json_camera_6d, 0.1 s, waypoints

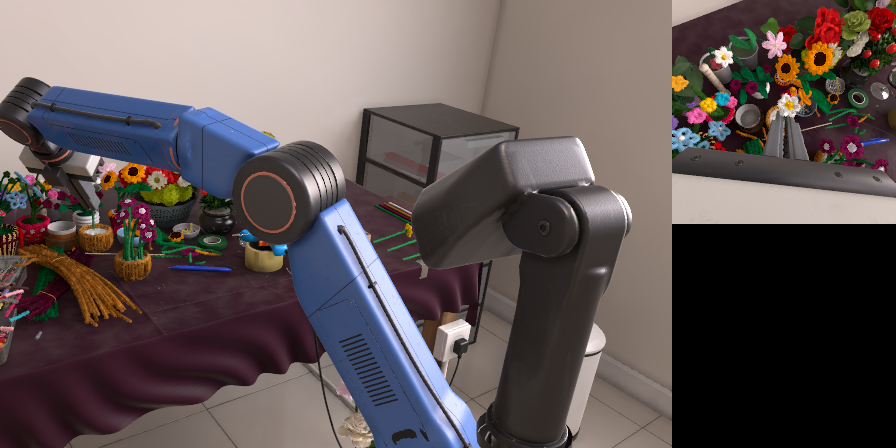R -491 -44 1264, 2 50 86, 98 15 -11, 4. Camera 600, 9 -92 -38
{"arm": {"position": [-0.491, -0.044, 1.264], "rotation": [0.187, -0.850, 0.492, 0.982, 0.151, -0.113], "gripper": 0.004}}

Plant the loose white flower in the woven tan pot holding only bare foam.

{"arm": {"position": [-0.489, -0.044, 1.265], "rotation": [0.187, -0.850, 0.492, 0.982, 0.151, -0.113], "gripper": 0.000}}
